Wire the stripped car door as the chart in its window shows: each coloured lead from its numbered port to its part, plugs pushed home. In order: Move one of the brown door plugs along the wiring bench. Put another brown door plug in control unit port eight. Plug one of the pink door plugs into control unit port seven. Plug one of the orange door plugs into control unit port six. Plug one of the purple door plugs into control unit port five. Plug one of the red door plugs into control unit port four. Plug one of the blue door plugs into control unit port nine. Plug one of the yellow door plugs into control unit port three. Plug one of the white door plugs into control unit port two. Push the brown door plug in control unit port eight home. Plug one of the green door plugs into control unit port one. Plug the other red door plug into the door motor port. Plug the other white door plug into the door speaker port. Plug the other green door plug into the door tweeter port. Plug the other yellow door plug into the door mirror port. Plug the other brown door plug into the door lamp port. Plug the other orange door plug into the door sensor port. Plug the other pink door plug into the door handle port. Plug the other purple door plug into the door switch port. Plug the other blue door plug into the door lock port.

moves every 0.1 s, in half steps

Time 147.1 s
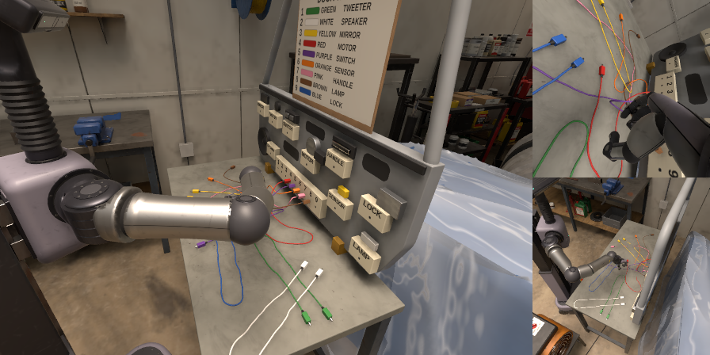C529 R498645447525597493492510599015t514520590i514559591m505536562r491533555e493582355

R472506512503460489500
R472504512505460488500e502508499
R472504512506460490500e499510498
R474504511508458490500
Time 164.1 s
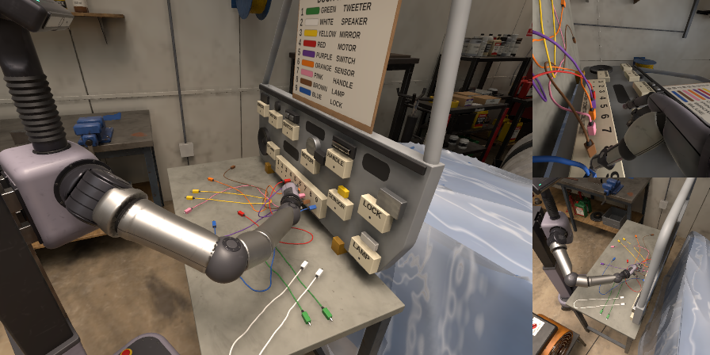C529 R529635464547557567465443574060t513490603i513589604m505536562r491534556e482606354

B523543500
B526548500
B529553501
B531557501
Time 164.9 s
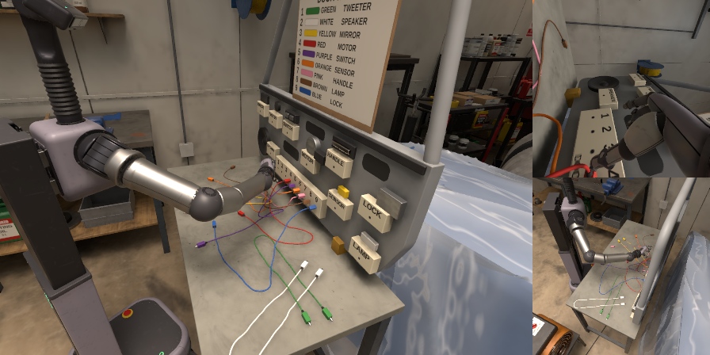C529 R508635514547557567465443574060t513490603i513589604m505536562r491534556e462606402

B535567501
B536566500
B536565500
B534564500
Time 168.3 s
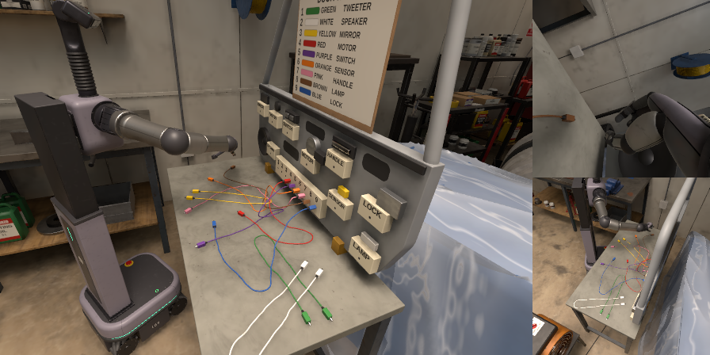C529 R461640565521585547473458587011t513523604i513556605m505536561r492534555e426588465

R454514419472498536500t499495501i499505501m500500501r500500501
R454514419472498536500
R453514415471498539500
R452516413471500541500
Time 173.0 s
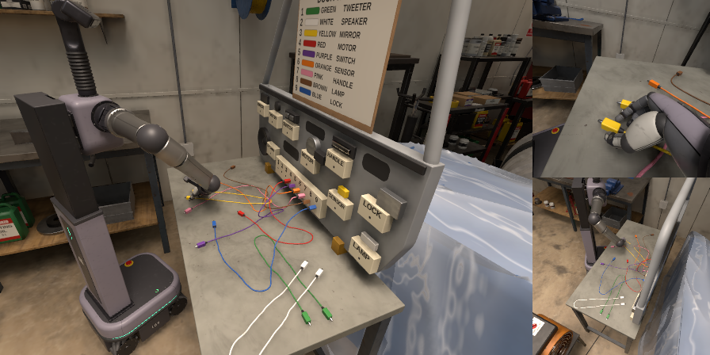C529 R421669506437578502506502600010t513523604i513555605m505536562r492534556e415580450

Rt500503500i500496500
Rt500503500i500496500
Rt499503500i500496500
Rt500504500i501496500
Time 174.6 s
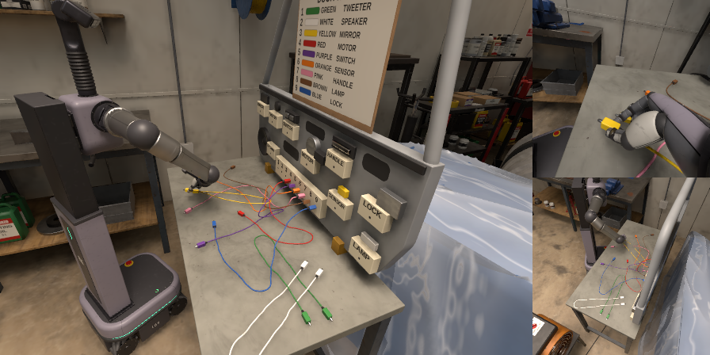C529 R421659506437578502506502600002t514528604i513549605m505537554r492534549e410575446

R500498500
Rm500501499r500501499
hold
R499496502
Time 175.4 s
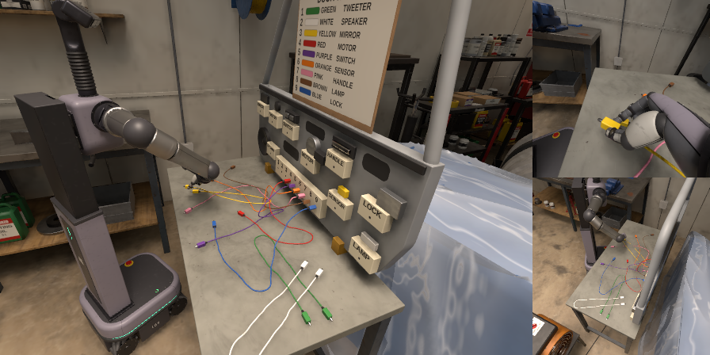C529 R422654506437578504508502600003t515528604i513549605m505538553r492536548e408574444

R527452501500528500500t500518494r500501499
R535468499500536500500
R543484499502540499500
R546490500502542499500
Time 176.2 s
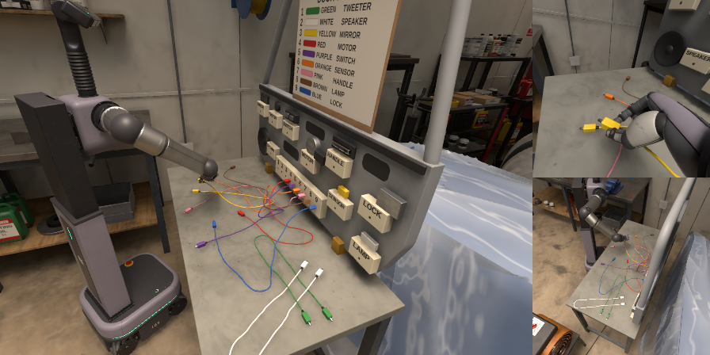C529 R436648507445578531550501587003t514528604i513549605m505538553r492537547e402569440

R546496500499544498500
R544494501499542498500
R544494501499542498500
R544494501500542500500
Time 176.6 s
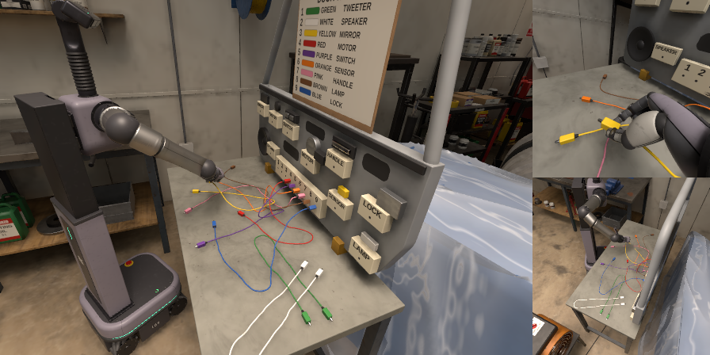C529 R444647507454578543570501572003t514528604i513549605m505538553r492537547e400569439

R544496503500542500500
R542496503500542500500
R542496503499544498500
R542494501499544498500
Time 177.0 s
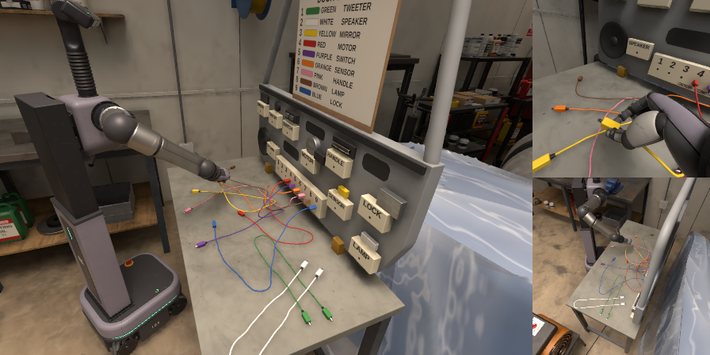C529 R452647507466578553585501552003t514528604i513549605m505538553r492537547e399568439

R542494501499542498500
R544494503500542500500
R547494504500544500500
R547494504500546500500
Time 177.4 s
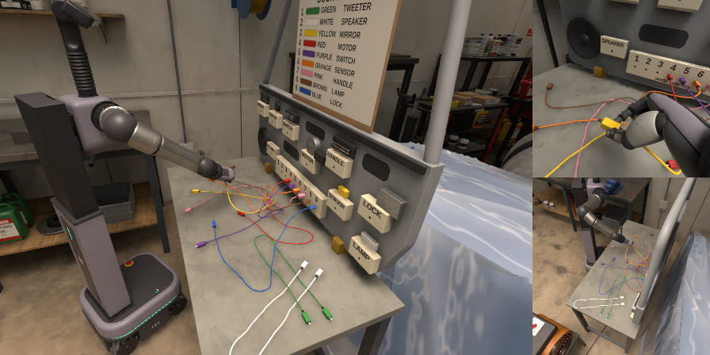C529 R460646508480578560596501529003t514528604i513549605m505538553r492537547e399568439

R547494504499548498500
R547494504499548498500
R545496505499546498500
R545496505500544500500
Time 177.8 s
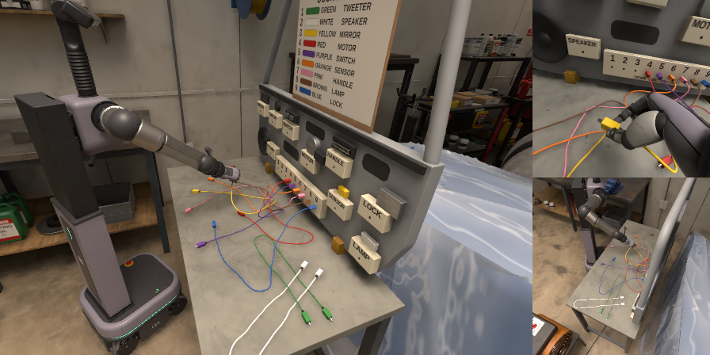C529 R469645508498578563600501503003t514528604i513549605m505538553r492537547e401566441

R545494505500544500500
R543494505500542500500
R543494505499542498500e525510516
R541496506499542498500e524516514
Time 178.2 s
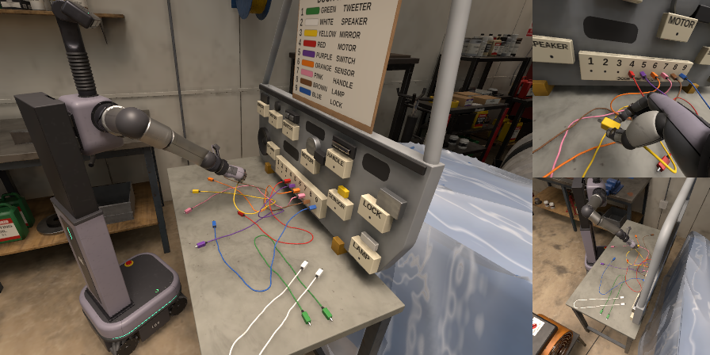C529 R477644508513578561598501478003t513528604i513549605m505538553r492537547e405566444

R543494505499544498500
R543496505500544500500
R543494505498542501500
R543496505498542501500
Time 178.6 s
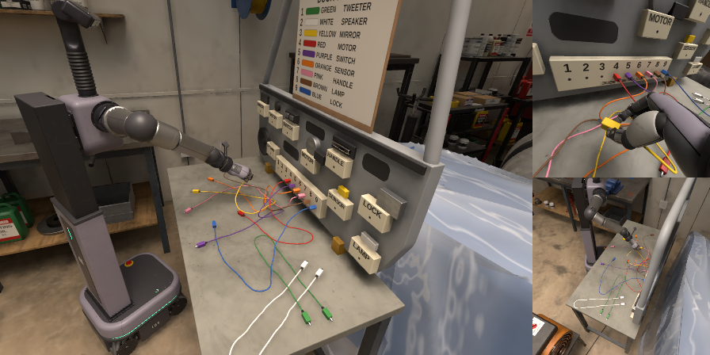C529 R485644509528578556589501455003t513528604i513549605m505538553r492537547e410569446

R543494505498542501500
R543494507499542498500
R543494507499542498500
R543496507499542498500
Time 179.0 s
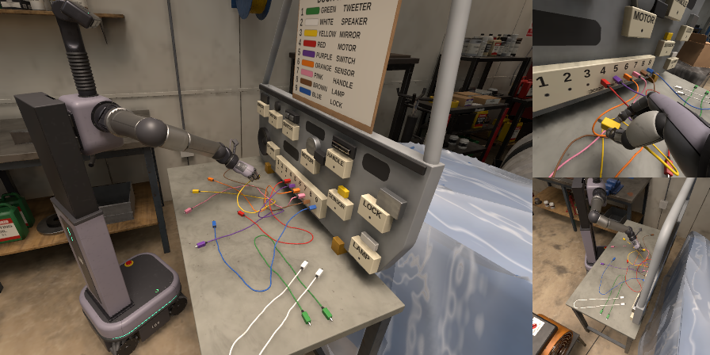C529 R493643509541578547576500435003t513528604i513549605m505538553r492537547e415575450

R543494507500544500500
R543494507500544500500
R543494507500542500500
R546496509498540501500
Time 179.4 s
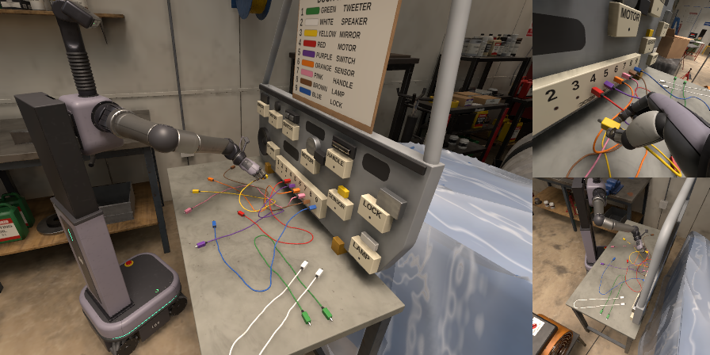C529 R501642510551578536557501418003t513528604i513549605m505538553r492537547e421582457

R551500511498536499500
R554504517498530499500
R555510521
R554510523500510500500
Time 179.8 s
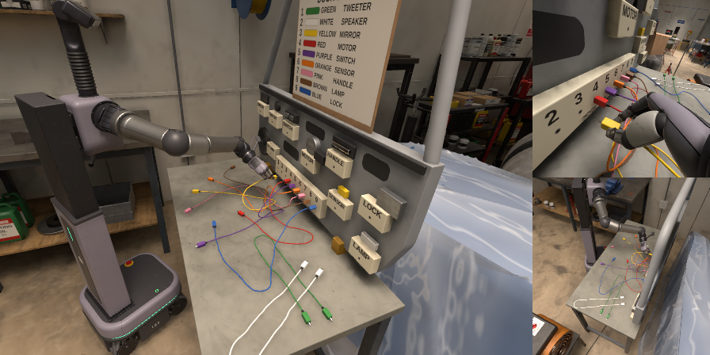C529 R510644512556579527544500410003t513528604i513549605m505538553r492537547e426589466

R545510521
R533506516
hold
R507500504
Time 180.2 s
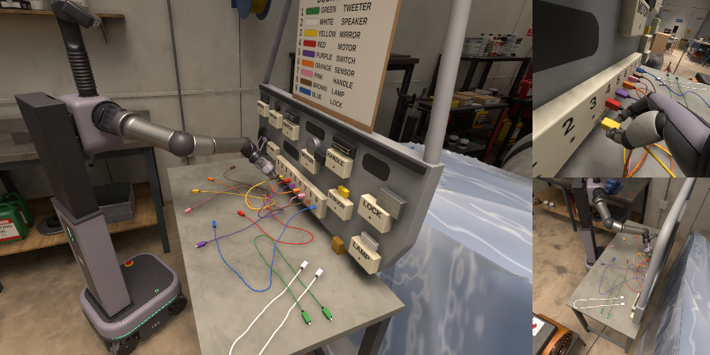C529 R516645514556579526542500409003t513528604i513549605m505538553r492537547e429593473

hold
hold
hold
R501496502499502498500
R503496505501506498500
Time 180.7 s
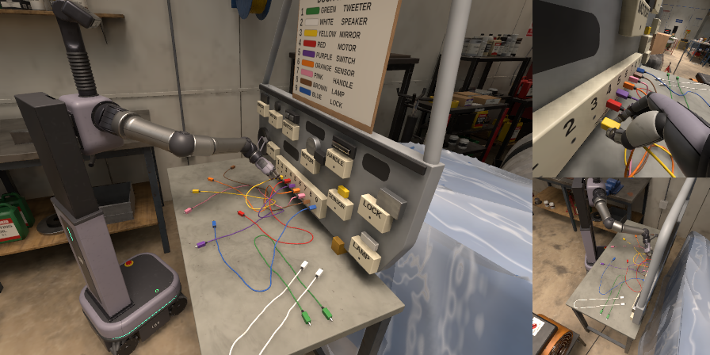C529 R516645514556578526542500409003t513528604i513549605m505538553r492537547e429593473

R506496507
R508496506
R507496504
R507498504
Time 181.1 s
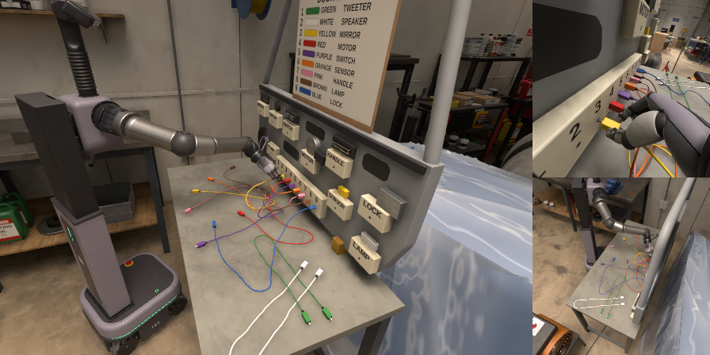C529 R518645515557578525540500408003t513528604i513549605m505538553r492537547e429594475

R505498505
R505498505
hold
hold
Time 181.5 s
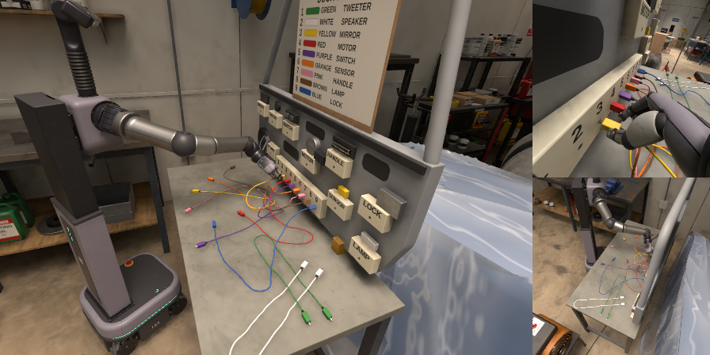C529 R518645515557578525540500408002t512529604i513549605m505538553r492537547e430594476

hold
R506500509t504521491i504479491
R509500512t505526487i505475487e502514514
R513500517i505474486
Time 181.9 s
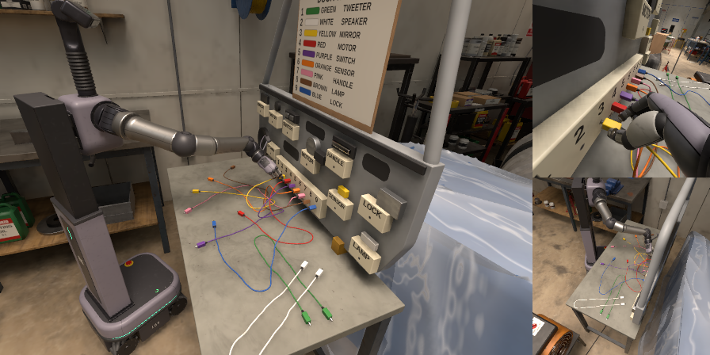C529 R519644516558578525540500408002t512530604i513550605m505538553r492537547e430595477

R515500519t506526487i506473485
R516502523t506527486i506471484
R519502524i506470483
R517502525i506470484
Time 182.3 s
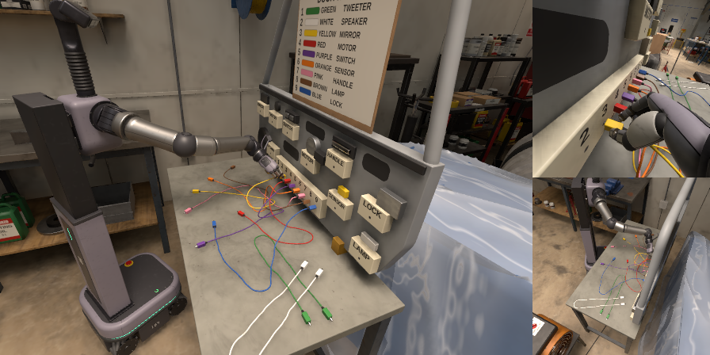C529 R520644517558578524539500408001t510531603i513551605m505538553r492537547e430596480

Rt506527487
Ri506470483
Rt507526487
Rt507525488i506470484
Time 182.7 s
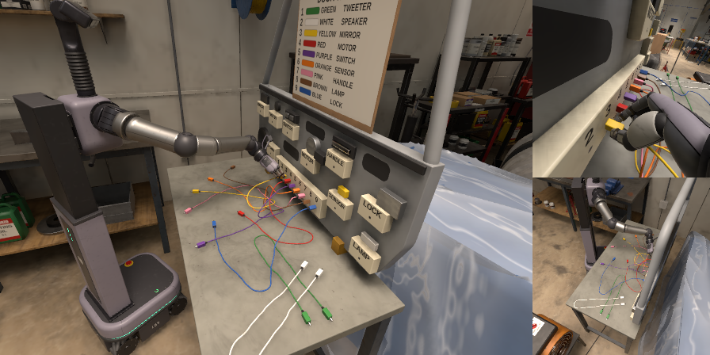C529 R521644517558578524539500408001t508531603i513551605m505538553r492537547e431597481

hold
Rt507523489i506472486
R505500511t503512496i502486495
R501498504t500499500i500500501
R496494499t500498500i500501500
R490488494t501497500i500501499
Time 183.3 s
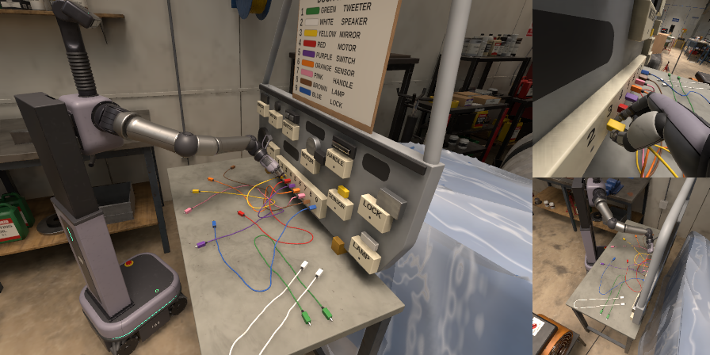C529 R521644518557578525540500408004t508529603i512554606m505538553r492537547e430596480

R477474490t501496500i500502499
R459456484t502491501i500507499m500500502r500499502
R444446477t503492501m500498504r500498505
R435448472t503494501i500503500m500499506r500498505
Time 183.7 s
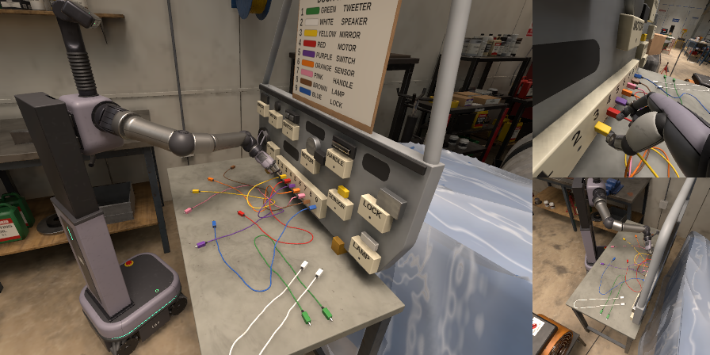C529 R515637515558578525540500408014t510521604i513560605m505536556r492535550e429592473

R438458475m500499506r500498505
R449470480t502498501m500500505r500499504
R468482488m500500502
R484490494m500501501
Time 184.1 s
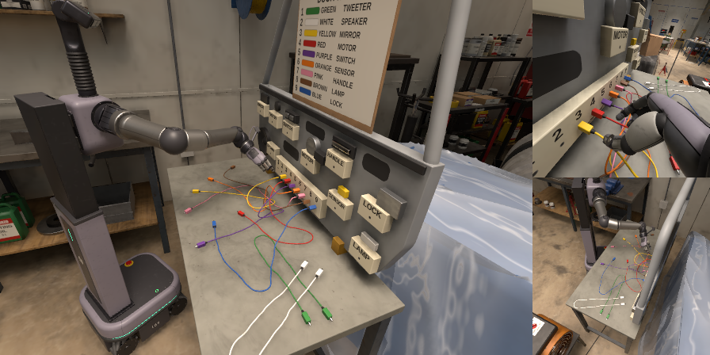C529 R507633512558578525540500408017t512519605i513560605m505536561r492534555e426587465

Rm500501501r500500501
hold
R498498501
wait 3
B499496495
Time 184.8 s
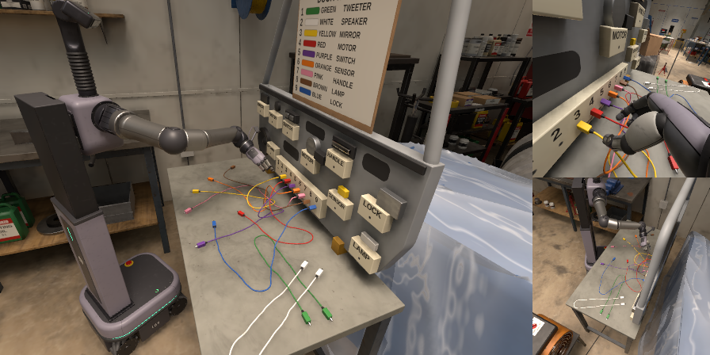C529 R507632511557578525540500408017t513519605i513560605m505537562r492533555e425586464

B495487483
B489474466
B484462450
B480452439
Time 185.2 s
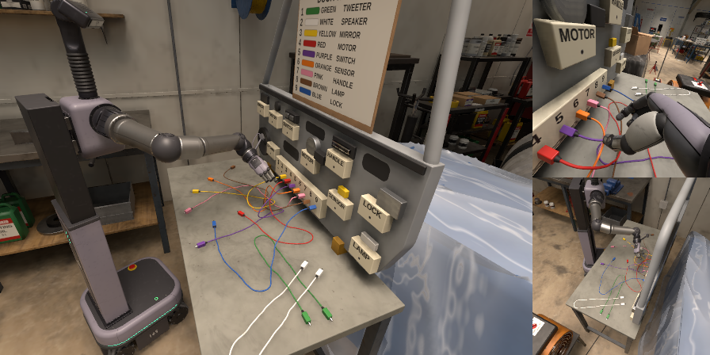C529 R512632480560578519530500405017t513519605i513560605m505537562r492533555e426587446

B477447432
B476447430
B478450433
B481456441
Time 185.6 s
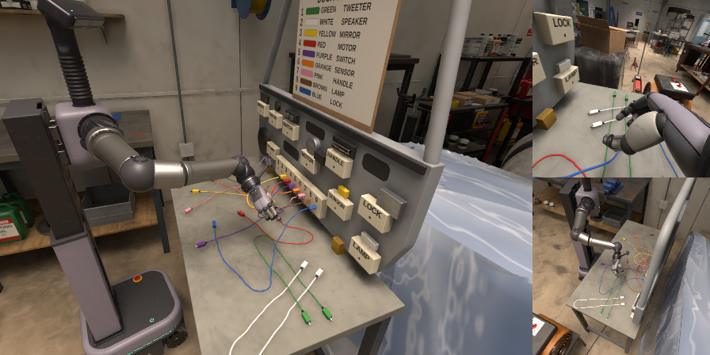C529 R513633422562578507511500401017t513519605i513560605m505537562r492533555e422586406

B485465453
B490477469
B497489485
B507493491
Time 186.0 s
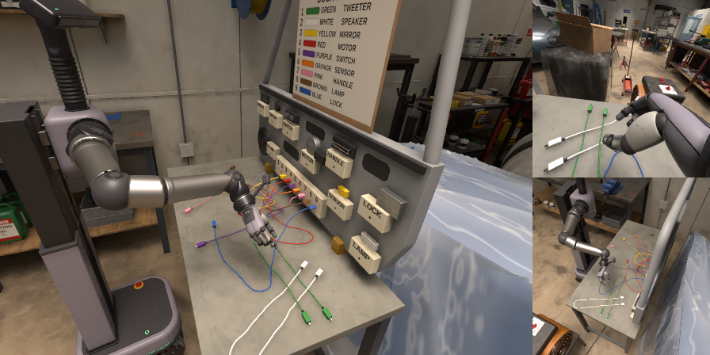C529 R510632399563578502503501400017t513519605i513560605m505537562r492534555e417586386

B520487486
B533477477
B541470471
B543469468
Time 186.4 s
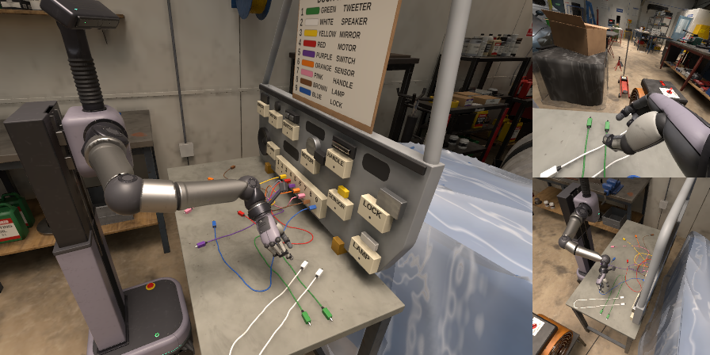C529 R522633386563578498496500400017t513519605i513560605m505537562r492534555e426587381

B538472471
B529479478
B515489489
hold
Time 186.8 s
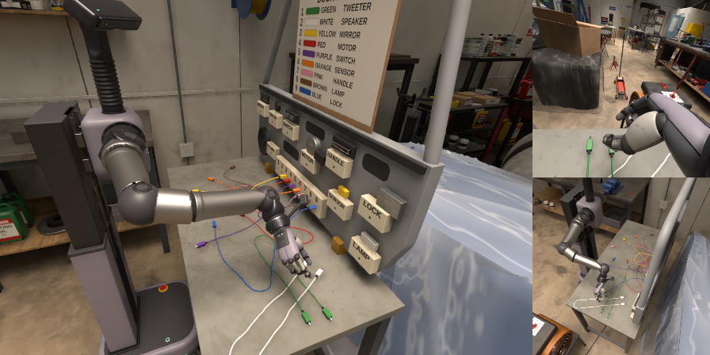C529 R531633375562578494491500400017t513519605i513560605m505537562r492534555e436586373

hold
hold
hold
hold
